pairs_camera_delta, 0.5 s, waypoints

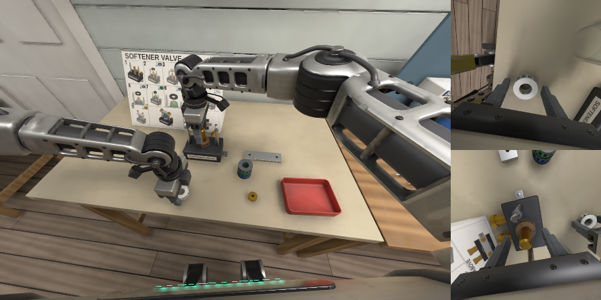R -83 -58 527, 1 64 76, -11 76 -64, 64. L -142 133 483, 0 64 76, 12 -76 64, 64. Base. Head -3 50. Camera 474, 0 -64 -77

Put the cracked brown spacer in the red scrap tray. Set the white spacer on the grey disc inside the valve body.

R: position x=+1 y=+20 z=+24 rotation rx=+0.2 ry=-0.1 rz=+0.1 | L: position x=+0 y=+0 z=+0 | base forward=+0 left=+0 turn_left=+0.0
